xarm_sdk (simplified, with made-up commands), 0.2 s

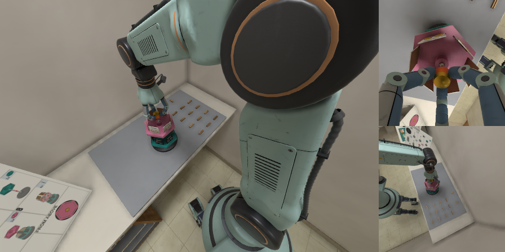R 427 133 1091, 0 1 -100, -99 -12 0, 23, tips 0 -19 146, 17 10 146, -17 10 147. Base. Camera 39 176 1498, 52 -27 -81, -46 -89 0
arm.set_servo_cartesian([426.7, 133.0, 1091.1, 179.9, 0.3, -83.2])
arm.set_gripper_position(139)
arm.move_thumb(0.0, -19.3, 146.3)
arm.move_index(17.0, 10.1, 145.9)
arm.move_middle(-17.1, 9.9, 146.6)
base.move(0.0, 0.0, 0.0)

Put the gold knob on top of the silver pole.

arm.set_servo_cartesian([427.1, 133.9, 1086.1, 179.9, 0.3, -83.2])
arm.set_gripper_position(49)
arm.move_thumb(0.0, -12.9, 143.5)
arm.move_index(10.8, 6.0, 142.8)
arm.move_middle(-8.9, 5.0, 142.6)
